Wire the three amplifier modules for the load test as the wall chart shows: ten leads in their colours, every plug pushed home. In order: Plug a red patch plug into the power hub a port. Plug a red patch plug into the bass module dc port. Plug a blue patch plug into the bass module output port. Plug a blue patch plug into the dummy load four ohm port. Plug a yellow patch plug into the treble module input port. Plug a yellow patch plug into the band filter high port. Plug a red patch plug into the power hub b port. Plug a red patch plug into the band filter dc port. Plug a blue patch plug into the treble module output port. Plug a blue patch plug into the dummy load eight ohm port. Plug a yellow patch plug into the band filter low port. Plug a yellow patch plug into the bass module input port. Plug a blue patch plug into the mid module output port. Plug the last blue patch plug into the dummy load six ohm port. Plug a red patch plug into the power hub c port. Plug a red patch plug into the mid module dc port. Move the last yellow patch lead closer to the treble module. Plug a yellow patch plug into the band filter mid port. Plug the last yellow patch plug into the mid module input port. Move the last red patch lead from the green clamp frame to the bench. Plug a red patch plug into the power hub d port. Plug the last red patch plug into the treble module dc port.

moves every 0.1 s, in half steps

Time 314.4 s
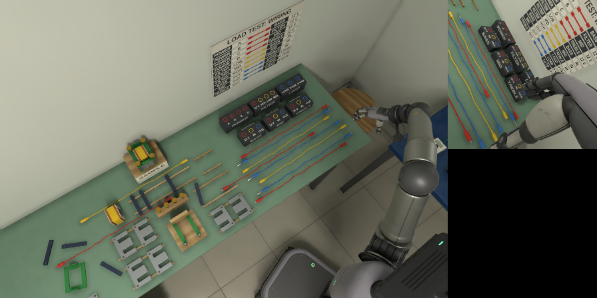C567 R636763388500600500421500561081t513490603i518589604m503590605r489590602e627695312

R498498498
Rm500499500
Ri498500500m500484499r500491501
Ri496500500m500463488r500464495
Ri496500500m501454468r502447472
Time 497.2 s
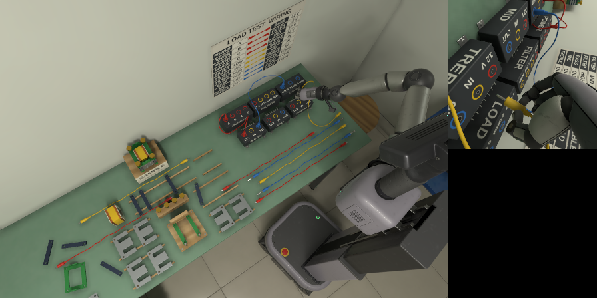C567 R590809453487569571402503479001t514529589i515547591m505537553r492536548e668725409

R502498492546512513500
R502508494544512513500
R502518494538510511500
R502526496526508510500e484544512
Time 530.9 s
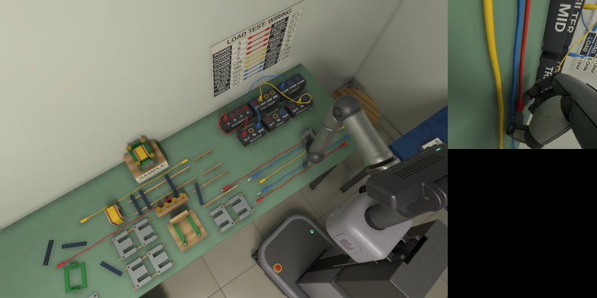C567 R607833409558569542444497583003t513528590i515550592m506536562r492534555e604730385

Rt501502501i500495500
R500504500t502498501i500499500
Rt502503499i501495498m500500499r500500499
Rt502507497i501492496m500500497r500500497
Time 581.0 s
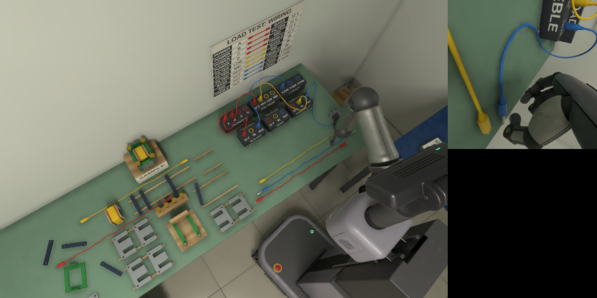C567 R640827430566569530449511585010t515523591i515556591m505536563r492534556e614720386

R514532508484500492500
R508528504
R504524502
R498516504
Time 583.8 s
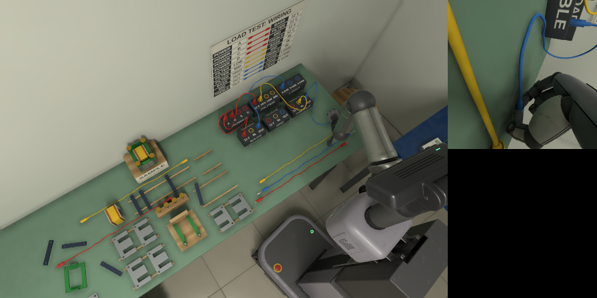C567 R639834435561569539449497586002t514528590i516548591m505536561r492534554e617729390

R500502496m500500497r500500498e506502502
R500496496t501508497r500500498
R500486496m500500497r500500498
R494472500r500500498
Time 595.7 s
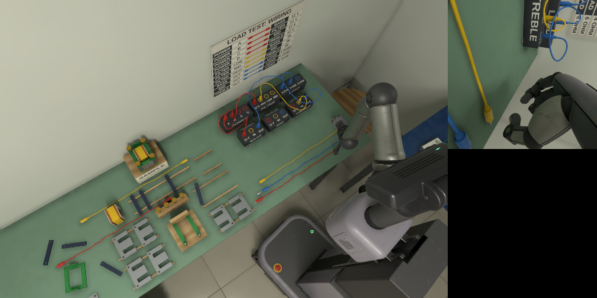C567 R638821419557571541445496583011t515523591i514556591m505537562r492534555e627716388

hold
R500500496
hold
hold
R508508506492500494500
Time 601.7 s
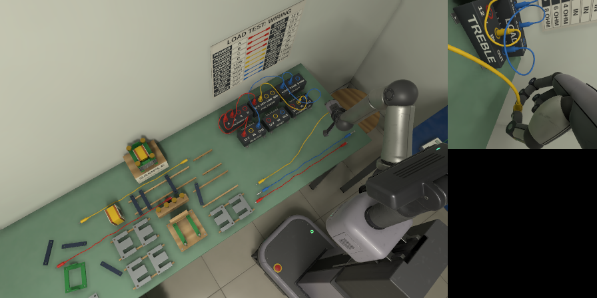C567 R622808430536588531460485590002t515528590i519546592m505538553r492536547e635702381

R422436529493520548500e528466474
R420442531493520548500
R416450531493522548500
R416456533495522550500t502509496i499490494
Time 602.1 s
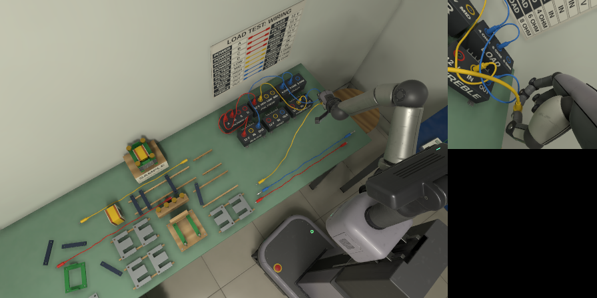C567 R609799435515596524475480595002t515528590i518546592m505538553r492536547e638698378

R412464533495522550500t502511495i499489493
R410470533495520550500t503513494i501487492
R408478533495520550500t503515492i502486490
R406484535495520548500t503516491i503484489
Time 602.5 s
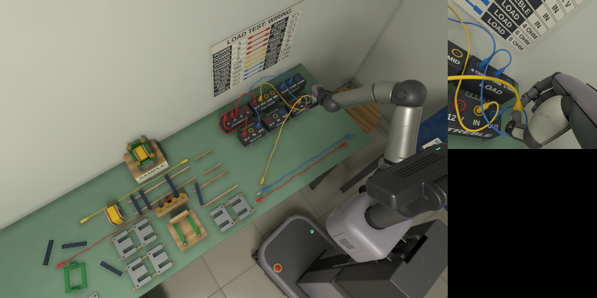C567 R595795440492598520492479597002t516527591i516546592m505538553r492536547e639699379

R404488535495520548500t502518489i504483487
R404492535493520550500
R402494535493520550500
R402496535493522550500t502518490
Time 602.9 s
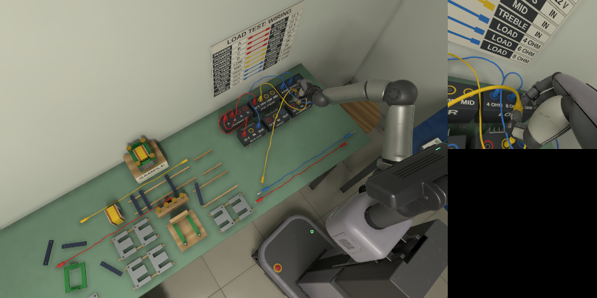C567 R579794446469593518508483598002t516528591i516546592m505538553r492536547e637705383

R402496535495522550500
R402496535495522550500
R402502533495522550500
R404510533495520548500
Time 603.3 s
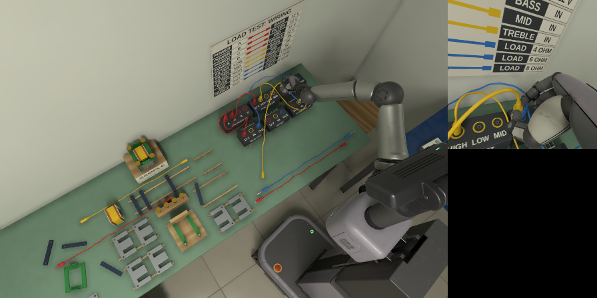C567 R563794451448583520523491597002t516528591i516546592m505538553r492536547e632713387

R414534527495518542500
R430556523496514534500
R454568515498510524500
R476568506
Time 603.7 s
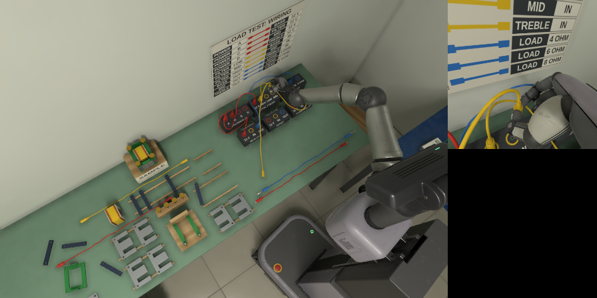C567 R553800455436574522531498595001t516528590i516546592m505538553r492536547e624725390

R490558500
R496546496t501515492i503485490m500500499
R500528496t500510495i502489493
R500514498t500507496i501492495
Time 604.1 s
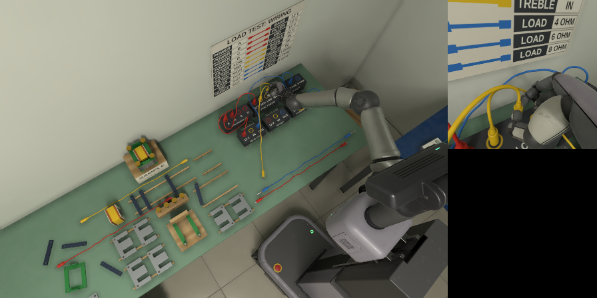C567 R551808455434572523532499595001t515528590i516546592m505538552r492536547e622732391

hold
hold
Rt501508497
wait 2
R500500496504500500500
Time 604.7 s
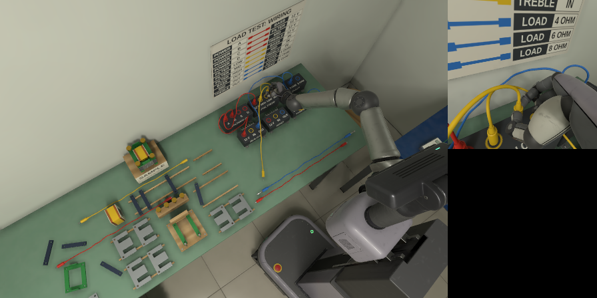C567 R551809456434572523532499595002t515527590i516546592m505538552r492536547e622733392

R500502494510500500500
R500506494
R500508496
R500510498
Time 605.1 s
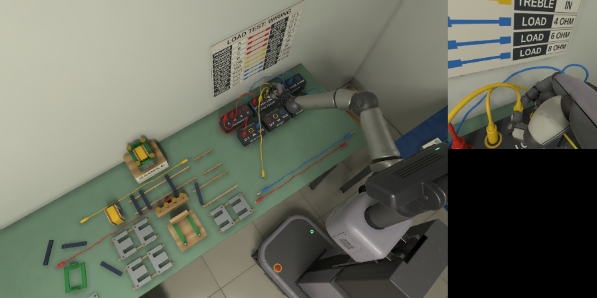C567 R551810455434571526532495595002t515527590i516546592m505538552r492536547e622734392

R500512498
R500514496
R498514496
R498510496
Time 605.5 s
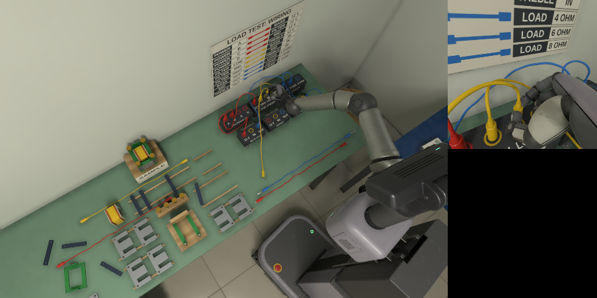C567 R551812455434571526532495595002t515527590i516546592m505538552r492536547e622736392

Rt501510495i502490494
Rt501512495i503488493
Rt501514493i503487491
Rt501515492i503486490
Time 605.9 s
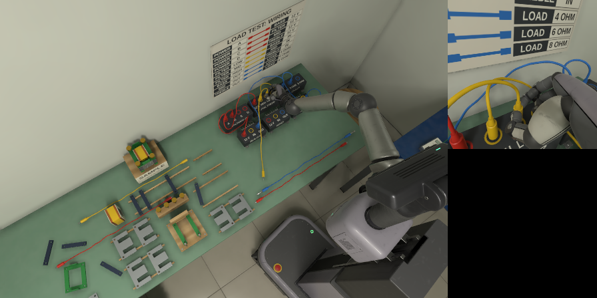C567 R551812455434571526532495595002t515527590i516546592m505538552r492536547e621736392

Rt502517491i504484489
Rt502518490i504484488
R500506498i504483488
R498510496
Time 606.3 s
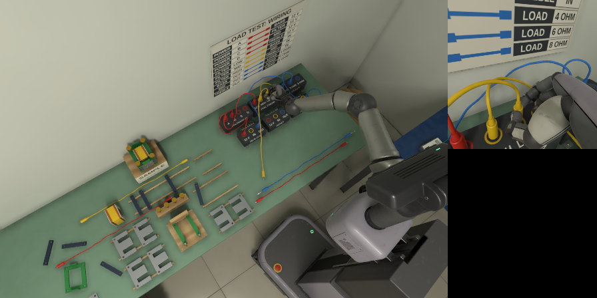C567 R551813455434571526532495595002t515527590i516546592m505538552r492536547e621736392

R498514496
R500518494
R502518494
R502522496
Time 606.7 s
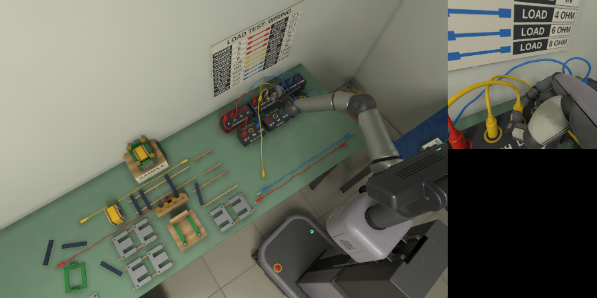C567 R551813455434570526532494595002t516527590i516546592m505538552r492536547e621737392

R502524500
R498524500
R494526500
R494524498
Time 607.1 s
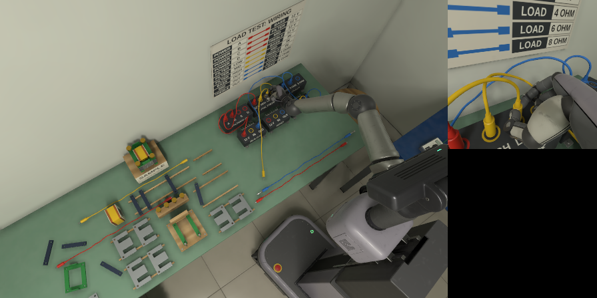C567 R552815455434570527532494595002t518527590i516546591m505538552r492536547e621738392

R496520496
Rt499519490
hold
hold
R496506494t499514493i503487492
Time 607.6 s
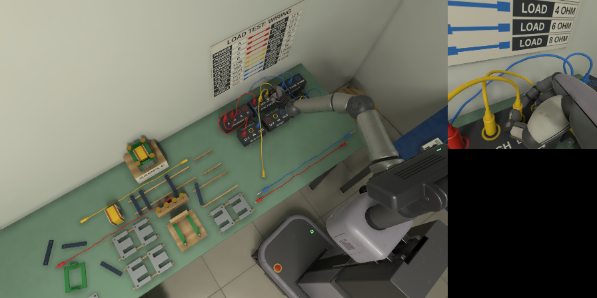C567 R552815455434570527532494595002t518527590i516546591m505538552r492536547e621739392

R496498494t499505498i501495498
R496496496t500499500i500501500
R496494496t500498500i500502500
R498494496t500496500i499503499
